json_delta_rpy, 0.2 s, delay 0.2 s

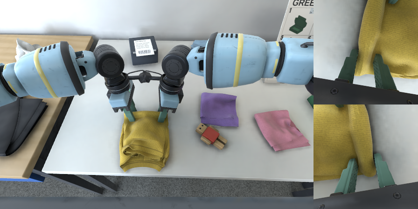R 486 -15 798, -17 19 -97, 99 3 -17, 30. L 487 85 799, -17 -20 -97, -98 4 17, 28. Base. Head 0 54. Camera 200 0 1259, 58 0 -81, 0 -100 0

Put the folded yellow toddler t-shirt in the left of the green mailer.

{"right": {"position": {"x": -2.2, "y": 0.1, "z": -0.2}, "grip": 0.17}, "left": {"position": {"x": -1.9, "y": 0.3, "z": -0.7}, "grip": 0.16}}
